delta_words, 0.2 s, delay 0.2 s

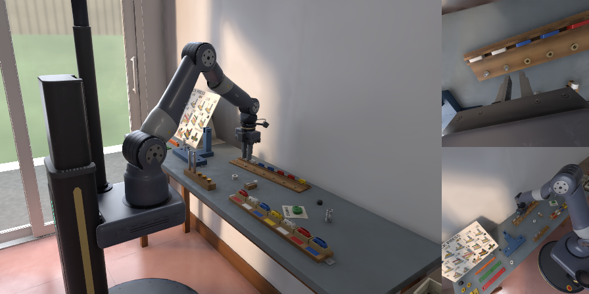R 121 507 1366, 0 100 -1, 63 0 -77, 19. Base. Camera 570, 1 32 95, 100 -2 0

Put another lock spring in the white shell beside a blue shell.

R left 2 down 15 away 25 ccw 1 B500500500
